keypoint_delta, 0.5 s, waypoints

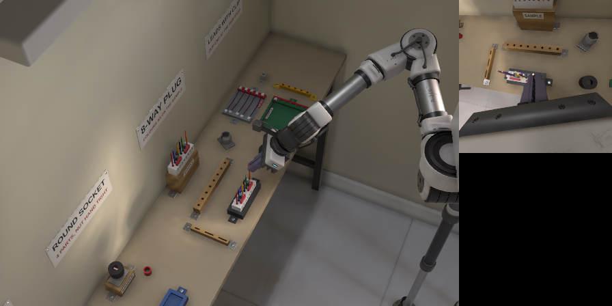R 20 1419 1066, -59 81 6, 11 0 99, 3. Camera 1534, -3 79 62, 100 3 0

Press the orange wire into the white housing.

R500514500500499504499499495
